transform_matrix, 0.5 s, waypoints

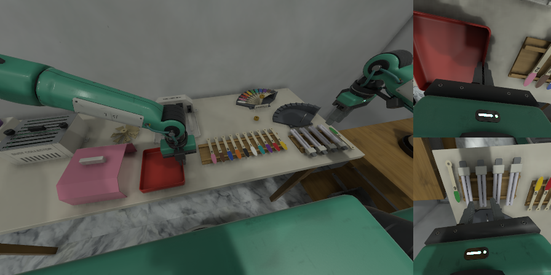R 431 -598 113, 0 1 -100, -14 99 1, 38. L 423 18 19, 0 1 -100, 1 -100 -1, 2. Base. Head -12 49. Camera 130 -18 482, 64 -13 -75, -20 -98 0
right matrix: -0.991 -0.136 0.004 0.431 -0.136 0.991 0.006 -0.598 -0.005 0.006 -1.000 0.113; gripper: 0.038
left matrix: 1.000 0.013 -0.002 0.423 0.013 -1.000 0.009 0.018 -0.002 -0.009 -1.000 0.019; gripper: 0.002
base: 0.000 0.000 0.000
head: -0.202 0.851

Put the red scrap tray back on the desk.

right matrix: -1.000 -0.014 0.007 0.419 -0.014 1.000 -0.004 -0.653 -0.007 -0.004 -1.000 0.067
left matrix: 1.000 0.012 -0.002 0.423 0.012 -1.000 0.011 0.019 -0.001 -0.011 -1.000 0.017; gripper: 0.000
head: -0.200 0.851
